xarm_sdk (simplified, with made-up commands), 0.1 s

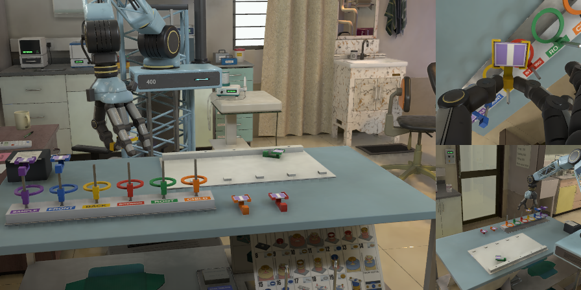R 792 -253 181, 2 3 -100, 81 58 3, 9, tips 0 -18 175, 30 94 176, 0 15 177, -30 102 174. Base. Camera 2092 -330 524, -93 26 -27, 27 96 -1
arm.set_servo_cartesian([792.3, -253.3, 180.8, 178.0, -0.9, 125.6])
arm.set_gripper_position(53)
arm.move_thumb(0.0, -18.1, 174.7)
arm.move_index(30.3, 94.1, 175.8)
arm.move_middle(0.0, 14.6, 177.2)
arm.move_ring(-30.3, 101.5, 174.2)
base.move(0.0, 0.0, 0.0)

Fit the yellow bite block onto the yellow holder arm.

arm.set_servo_cartesian([809.2, -273.4, 182.6, 178.0, -0.9, 142.1])
arm.set_gripper_position(0)
arm.move_thumb(0.0, 0.7, 166.8)
arm.move_index(30.3, 94.2, 175.8)
arm.move_middle(0.0, -16.3, 161.2)
arm.move_ring(-30.3, 108.3, 169.8)
